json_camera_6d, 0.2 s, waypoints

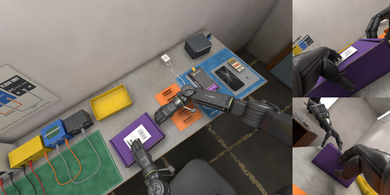R 75 126 768, -45 69 56, -66 17 -73, 20, tips 13 23 104, 18 55 105, 3 55 106, -10 56 102, -23 57 92. L -15 238 716, -10 -10 99, 58 80 14, 75, tips 12 4 105, 17 -83 105, 2 -83 105, -10 -84 102, -23 -84 88. Base. Camera 808, -11 -40 -91
{"right": {"position": [0.075, 0.126, 0.768], "rotation": [0.605, 0.699, -0.381, -0.659, 0.172, -0.732], "gripper": 0.020, "thumb": [0.013, 0.023, 0.104], "index": [0.018, 0.055, 0.105], "middle": [0.003, 0.055, 0.106], "ring": [-0.010, 0.056, 0.102], "little": [-0.023, 0.057, 0.092]}, "left": {"position": [-0.015, 0.238, 0.716], "rotation": [0.809, -0.587, 0.021, 0.579, 0.804, 0.136], "gripper": 0.075, "thumb": [0.012, 0.004, 0.105], "index": [0.017, -0.083, 0.105], "middle": [0.002, -0.083, 0.105], "ring": [-0.010, -0.084, 0.102], "little": [-0.023, -0.084, 0.088]}, "base": [0.000, 0.000, 0.000]}

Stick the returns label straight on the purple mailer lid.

{"right": {"position": [0.075, 0.126, 0.768], "rotation": [0.605, 0.699, -0.381, -0.660, 0.172, -0.732], "gripper": 0.020, "thumb": [0.013, 0.022, 0.104], "index": [0.018, 0.056, 0.106], "middle": [0.003, 0.055, 0.106], "ring": [-0.010, 0.056, 0.102], "little": [-0.023, 0.058, 0.092]}, "left": {"position": [0.008, 0.224, 0.723], "rotation": [0.811, -0.585, 0.015, 0.579, 0.806, 0.121], "gripper": 0.060, "thumb": [0.012, 0.004, 0.105], "index": [0.017, -0.083, 0.105], "middle": [0.004, -0.072, 0.106], "ring": [-0.010, -0.084, 0.102], "little": [-0.023, -0.084, 0.088]}, "base": [0.000, 0.000, 0.000]}
